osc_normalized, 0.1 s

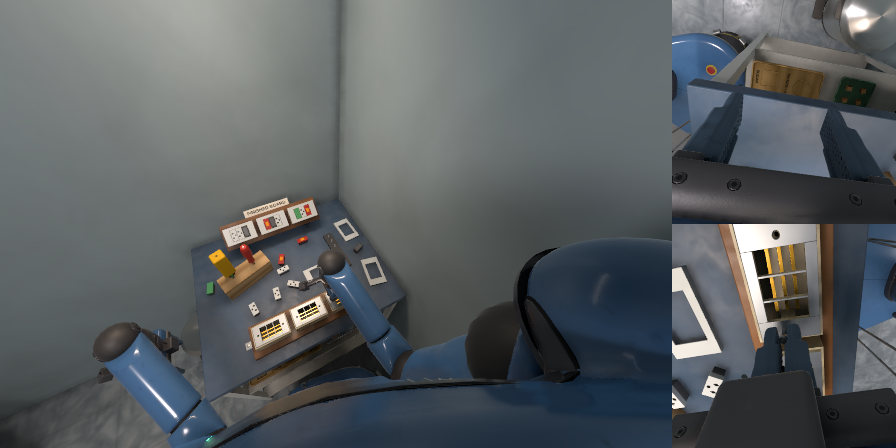R 396 -95 88, 1 0 -100, -98 -21 -1, 8. L 340 395 94, 0 -1 -100, 99 17 0, 72. Base. Camera 102 -21 851, 60 -18 -78, -28 -96 0

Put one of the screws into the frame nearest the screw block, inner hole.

[-0.007, 0.003, 0.002, 0.000, 0.000, 0.000, 0.89, 0.000, 0.000, 0.000, 0.000, 0.000, 0.000, -0.54, 0.000, 0.000, 0.000]
